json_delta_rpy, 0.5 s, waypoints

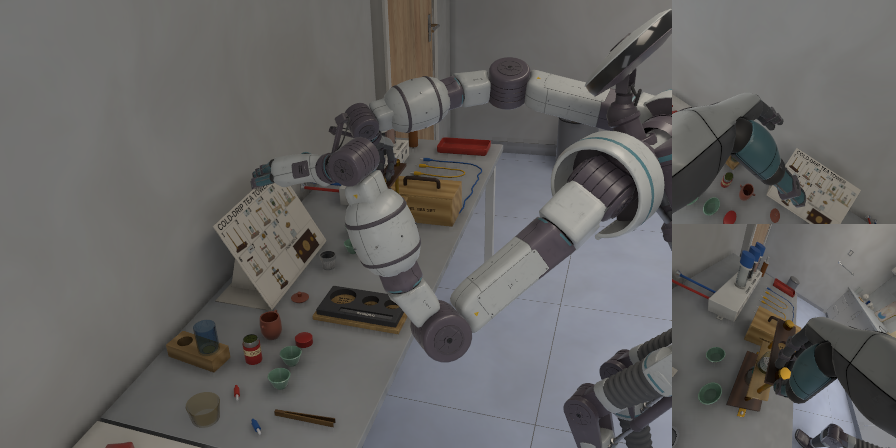R 797 183 276, -1 -1 -100, 24 -97 0, 21, tips 22 36 153, 35 75 154, 9 80 155. L 618 672 518, 75 -44 -49, -50 -86 0, 119, tips 21 14 152, 30 -130 154, 6 -130 154. Base. Camera -613 1603 1189, 67 -58 -47, -68 -72 -8

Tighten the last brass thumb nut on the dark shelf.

{"right": {"position": {"x": -1.3, "y": 0.0, "z": 0.1}, "rotation": {"roll": 0.7, "pitch": -0.5, "yaw": 64.0}, "grip": 0.31, "thumb": {"thumb_x": -0.3, "thumb_y": -7.0, "thumb_z": 0.0}, "index": {"index_x": -0.5, "index_y": 9.9, "index_z": -0.1}, "middle": {"middle_x": 0.0, "middle_y": 5.5, "middle_z": 0.0}}, "left": {"position": {"x": 0.4, "y": -0.6, "z": 0.7}, "rotation": {"roll": 0.1, "pitch": 0.0, "yaw": 0.0}, "thumb": {"thumb_x": -0.1, "thumb_y": 0.0, "thumb_z": 0.0}, "index": {"index_x": 0.0, "index_y": 0.1, "index_z": 0.0}, "middle": {"middle_x": 0.0, "middle_y": 0.1, "middle_z": 0.0}}, "base": {"forward": 0.1, "left": 0.0, "turn_left": 0.0}}
